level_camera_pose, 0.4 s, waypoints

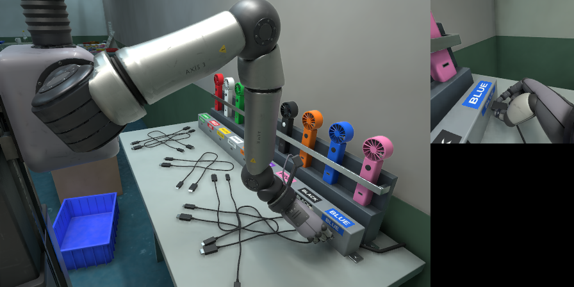R 250 427 445, 66 69 29, 32 8 -94, 4, tips 5 28 102, 13 50 105, 6 38 53, -8 36 47. Base. Camera 1269, 0 43 90, 100 -1 0
R563607361566569529532508406004t500500500i500500500m500500500r500500500 B500500500

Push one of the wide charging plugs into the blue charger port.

R563607362567568529533508406000t508521493i505476489
